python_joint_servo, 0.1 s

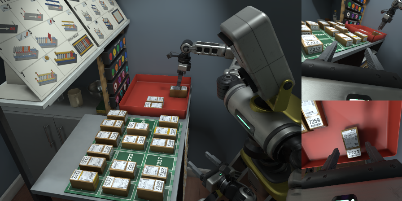R joints 82 136 -79 107 -82 83 -5, 127 -611 105, 16 -7 -98, -39 -92 0, 71. L joints 67 46 -123 142 -69 -39 -67, 244 -36 79, 33 -94 0, -94 -33 0, 76. Torso joints 367. Base. Camera 546 568 783, -17 -82 -54, -97 23 -5
right.servo_j([1.432, 2.381, -1.387, 1.868, -1.431, 1.448, -0.096])
right.gripper.move(0.071)
left.servo_j([1.166, 0.811, -2.155, 2.478, -1.208, -0.681, -1.169])
left.gripper.move(0.076)
torso.move(0.367)
base.move(0.000, 0.000, 0.000)

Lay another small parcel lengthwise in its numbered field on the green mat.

right.servo_j([1.442, 2.377, -1.457, 1.875, -1.458, 1.389, -0.092])
left.servo_j([1.167, 0.810, -2.154, 2.478, -1.206, -0.681, -1.170])
